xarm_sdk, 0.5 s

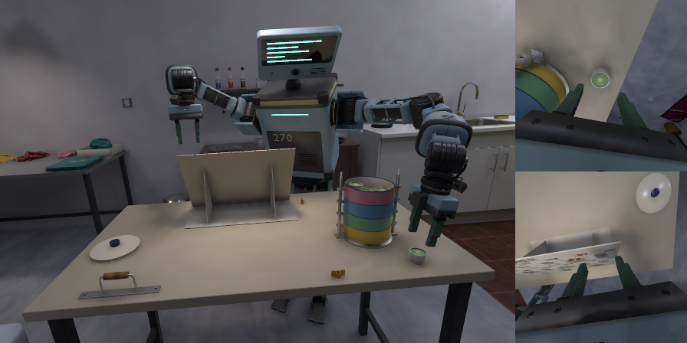R 564 -236 1132, 11 8 -99, 53 -85 0, 50. L 572 501 906, 6 -12 -99, 87 49 -1, 62. Base. Camera 1316 397 1287, -86 -42 -29, -43 90 -5
right.set_servo_cartesian([563.7, -236.2, 1131.8, -179.8, -7.8, 32.3])
right.set_gripper_position(389)
left.set_servo_cartesian([571.5, 500.9, 905.6, -179.7, 8.0, 119.3])
left.set_gripper_position(480)
base.move(0.0, 0.0, 0.0)

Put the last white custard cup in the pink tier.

right.set_servo_cartesian([563.8, -236.1, 1131.6, -179.8, -7.8, 32.2])
left.set_servo_cartesian([568.3, 500.2, 856.9, -179.7, 8.0, 119.2])
base.move(0.2, -0.1, 0.0)
